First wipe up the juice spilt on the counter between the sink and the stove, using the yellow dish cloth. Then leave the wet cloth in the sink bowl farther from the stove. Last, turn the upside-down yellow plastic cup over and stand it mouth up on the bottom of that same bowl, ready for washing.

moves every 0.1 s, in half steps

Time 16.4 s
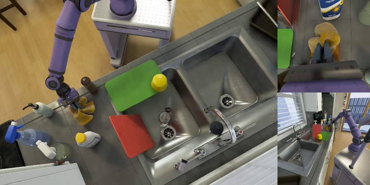C574 R408776302545567440420500440008e427689409

R520386503500502500500
R532390506500502500500
R549394509500504500500
R567410513500504500500
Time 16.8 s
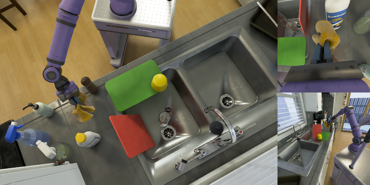C574 R416753303543567439418500443008e435678417

R581424515500504500500
R593438516
R593450516500504500500
R577464513
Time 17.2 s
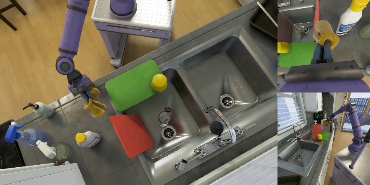C574 R435741306541567438416500445008e445669427

R553474511500502500500
R528486507
hold
hold
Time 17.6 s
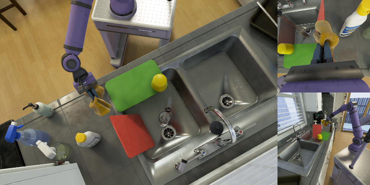C574 R440739307541567438416500445008e449667430

hold
hold
R501498502
hold
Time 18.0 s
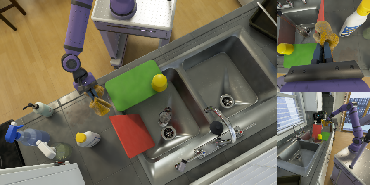C574 R440739307541567438416500445008e449667430

R500498503
hold
hold
hold
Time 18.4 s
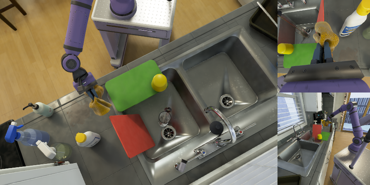C574 R440739307541567438416500445008e449667430

hold
hold
hold
hold
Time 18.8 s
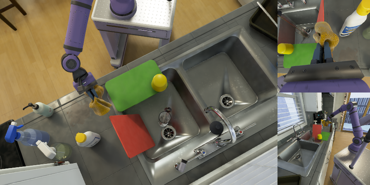C574 R440739307541567438416500445008e449667430

hold
hold
hold
hold
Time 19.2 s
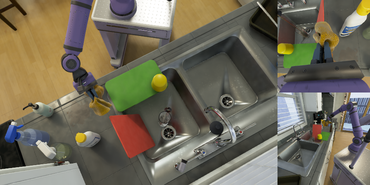C574 R440739307541567438416500445008e449667430

hold
hold
hold
hold
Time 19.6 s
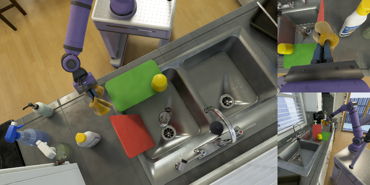C574 R440739307541567438416500445008e449667430

hold
hold
hold
hold
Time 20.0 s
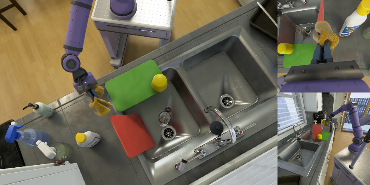C574 R440739307541567438416500445008e449667430

hold
hold
hold
hold
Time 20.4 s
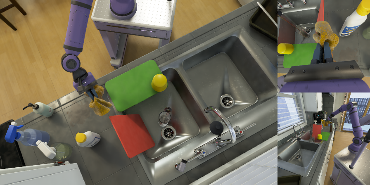C574 R440739307541567438416500445008e449667430

R523500511500502500500
R547500520500504500500
R576498529498508501500
R592500537498510501500
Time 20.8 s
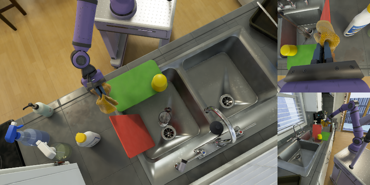C574 R451740312538567436414500448008e452664435

R605500542500510500500
R605502542500510500500
R604502541499510498500
R602502542499510498500
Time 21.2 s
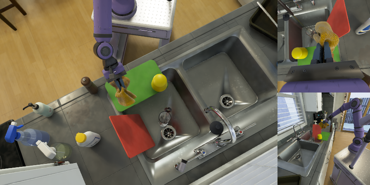C574 R473741321534566433411500455008e460659445

R605502542500508500500
R607504541500506500500
R607506541500506500500
R606508539
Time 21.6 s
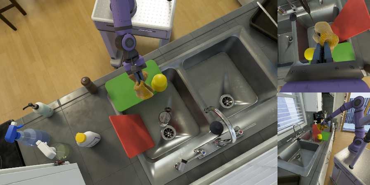C574 R496742329531566432409500458008e466657451

R608510540
R607514538500498500500
R607514538500496500500
R608516535500494500500
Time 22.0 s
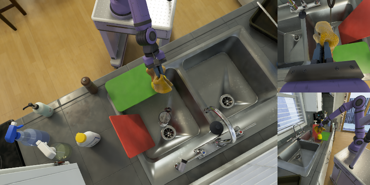C574 R519746337532567433410500456008e474657454

R605518535500492500500
R608520535500490500500
R606520534500488500500
R609522534500484500500
